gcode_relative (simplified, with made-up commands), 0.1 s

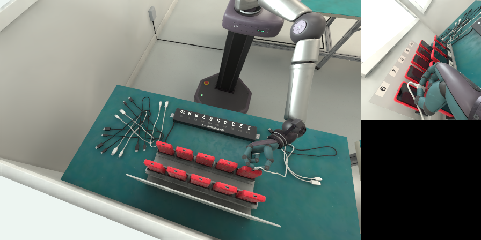R 810 189 157, 100 1 -1, 1 -100 -7, 2, tips 17 34 107, 18 56 109, 7 45 63, -10 43 56, -22 42 51. Base. Camera 985 17 754, -41 -21 -89, -35 93 -6

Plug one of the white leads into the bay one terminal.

G91 G1 X-0.4 Y0.0 Z0.9 A0.0 B0.0 C0.0 S0.0
